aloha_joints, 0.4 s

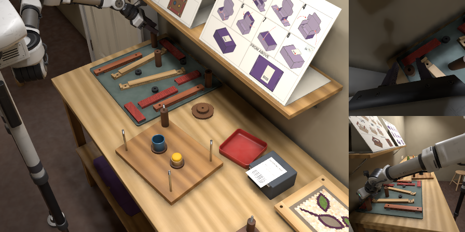R joints -70 104 114 88 54 24 26, 873 227 908, 65 -27 -71, -39 -92 0, 46. Torso joints 642. Base. Camera 49 -1279 2018, 37 61 -70, 83 -55 -4
[-1.223, 1.816, 1.989, 1.530, 0.943, 0.422, 0.461, 0.42, 0.642, 0.000, 0.000, 0.000]

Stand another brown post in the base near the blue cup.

[-1.220, 1.806, 2.001, 1.532, 0.953, 0.408, 0.462, 0.42, 0.642, 0.000, 0.000, 0.000]
